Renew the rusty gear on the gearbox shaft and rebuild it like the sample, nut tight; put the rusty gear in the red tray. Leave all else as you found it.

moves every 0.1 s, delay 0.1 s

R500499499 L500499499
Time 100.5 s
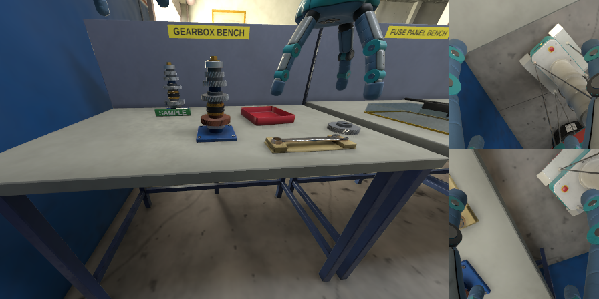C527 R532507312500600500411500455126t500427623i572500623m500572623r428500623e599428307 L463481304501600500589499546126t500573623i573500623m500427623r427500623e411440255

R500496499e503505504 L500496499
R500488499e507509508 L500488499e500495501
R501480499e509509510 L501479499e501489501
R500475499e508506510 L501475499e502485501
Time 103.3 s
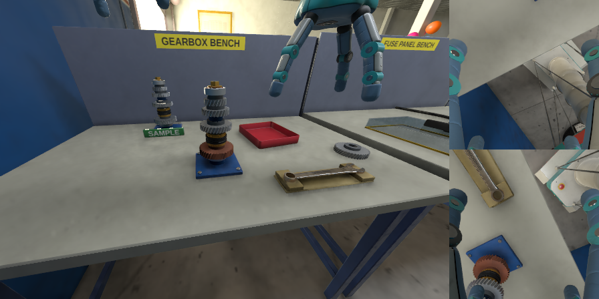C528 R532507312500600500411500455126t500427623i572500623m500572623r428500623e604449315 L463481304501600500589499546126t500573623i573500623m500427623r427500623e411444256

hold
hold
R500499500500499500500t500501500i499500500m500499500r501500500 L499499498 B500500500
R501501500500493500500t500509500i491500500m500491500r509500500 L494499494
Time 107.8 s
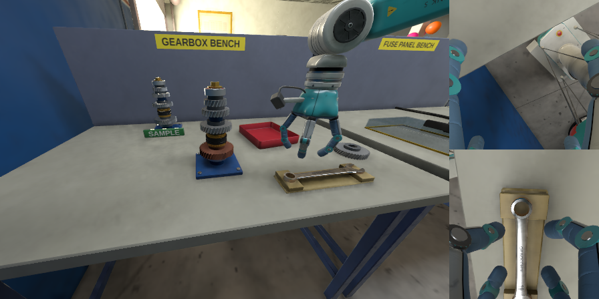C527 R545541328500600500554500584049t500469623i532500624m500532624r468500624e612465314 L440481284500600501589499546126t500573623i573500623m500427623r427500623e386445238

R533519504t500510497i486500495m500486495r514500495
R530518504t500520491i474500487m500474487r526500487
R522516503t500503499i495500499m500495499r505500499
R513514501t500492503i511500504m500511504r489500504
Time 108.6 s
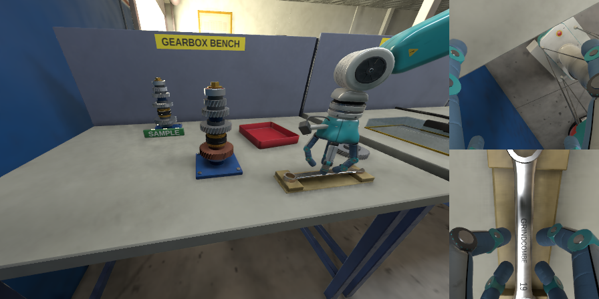C527 R562555331500600501555499584038t500474623i525500623m500525623r475500623e620466307 L440481284500600501589499546126t500573623i573500623m500427623r427500623e386445238

R500505499
hold
hold
R500499499t500504500i496500500m500496500r504500500
Rt500512500i489500500m500489500r511500500
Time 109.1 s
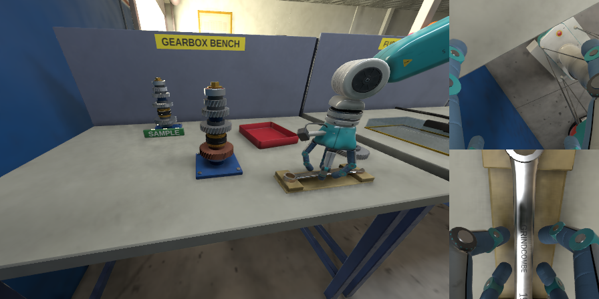C527 R562558331500600501555499584040t500473623i527500623m500527623r473500623e619468308 L440481284500600501589499546126t500573623i573500623m500427623r427500623e386445238

Ri488500500m500488500r512500500
R501499500t500502499i497500499m500497499r503500499
Rt500503497i492500496m500493496r507500496
hold
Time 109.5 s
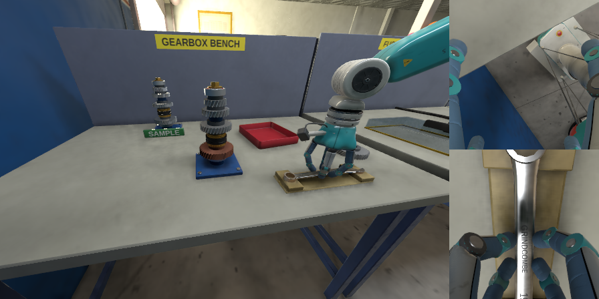C527 R562558331500600501555499584025t500481622i519500623m500519622r481500623e619468308 L440481284500600501589499546126t500573623i573500623m500427623r427500623e386445239

R500500499t500507498i492500497m500492497r508500497
Ri491500497m500491497r510500497
Rt500506498i490500496m500489496r512500496
Rt500507497i489500495m500488495r513500495
Rt500508497i487500494m500487494r514500494
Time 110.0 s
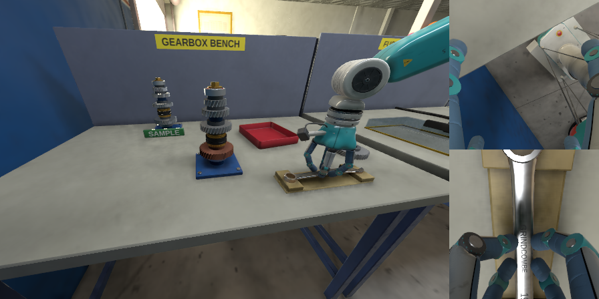C527 R562558331500600501555499584022t500483622i518500622m500518622r481500623e619468308 L440481284500600501589499546126t500573623i573500623m500427623r427500623e386446239

Rt500509496i486500493m500485493r515500493
R500499499i485500493m500484493r517500492
R501492499t500510495i484500492m500483492r518500491
R500482499t500511494i482500491m500482490r519500490
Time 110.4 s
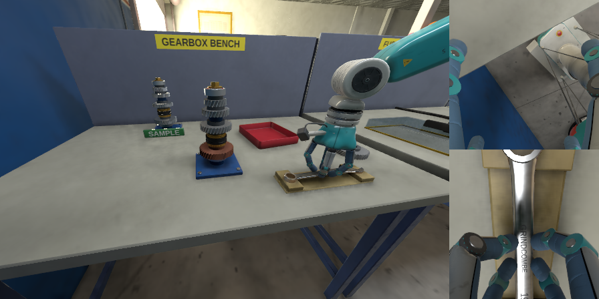C527 R562558331500600501555499584021t500483622i518500622m500518623r481500623e619468308 L440481284500600501589499546126t500573623i573500623m500427623r427500623e386445239

R498467500t500512494i481500490m500481489r520500489
R494456499t500513493i480500489m500479488r521500488
R487451497t500514493i479500488m500478488r523500487
R479450495t500515492i478500487m500477486r524500486
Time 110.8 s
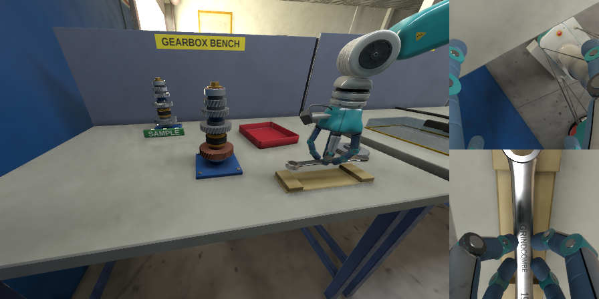C527 R561547331500600501555499584021t500483622i518500622m500518623r481500623e621463305 L440481284500600501589499546126t500573623i573500623m500427623r427500623e386445238

R472454494i477500487m500476486r525500486e488489509
R467456493499500500500t500516491i476500486m500475485r526500485e482492515
R465458492t500517490i475500484m500474483r527500483e478493518
R464458492i474500483m500473482r528500482e476493519
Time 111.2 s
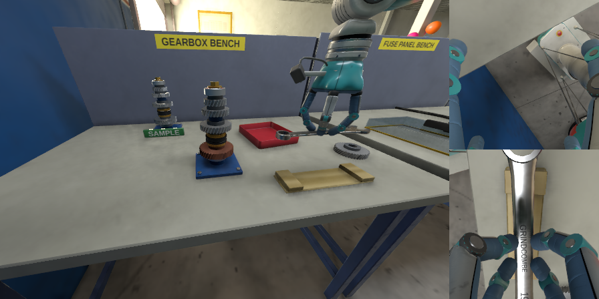C527 R548525328500600500555500584021t500483622i517500623m500518623r481500623e614457310 L440481284500600501589499546126t500573623i573500623m500427623r427500623e386445238

R463460492t500519489i473500482m500472482r529500481e472492520
R460462492i472500481m500471480r530500480e467491521
R457467491t500520488i471500480m500470480r531500479
R455473490t500521487i470500479m500469478r532500478
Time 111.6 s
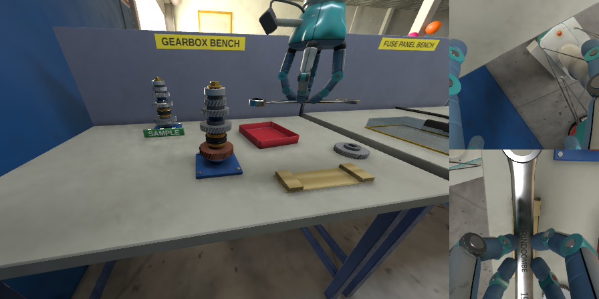C527 R533510325500600500555500584021t500483622i517500622m500518623r481500623e605454316 L440481284500600501589499546126t500573623i573500623m500427623r427500623e386445239

R451480489i469500478m500468477r533500477
R449487489t500522486i468500477m500467476r534500476
R448492488t500523485i467500476m500466475r535500475
R449494488i466500475m500466474r535500474e446495509
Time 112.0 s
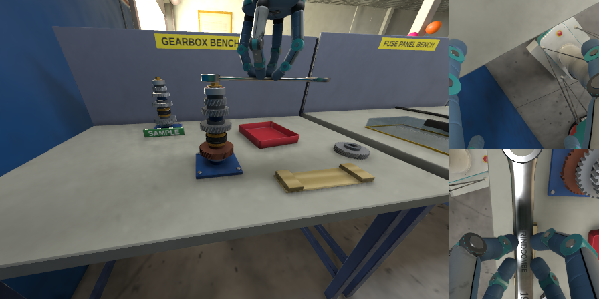C527 R513502321500600500555500584021t500483622i517500622m500518623r481500623e584452325 L440481284500600501589499546126t500573623i573500623m500427623r427500623e386445238

R452495489
R457496490
R468497492500499500500
R480497495
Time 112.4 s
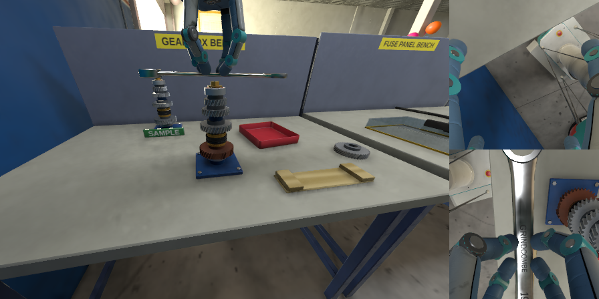C527 R492500316500600500555500584021t500483622i517500622m500518623r481500623e563451327 L440481284500600501589499546126t500573623i573500623m500427623r427500623e386445238

R491497497
hold
hold
hold
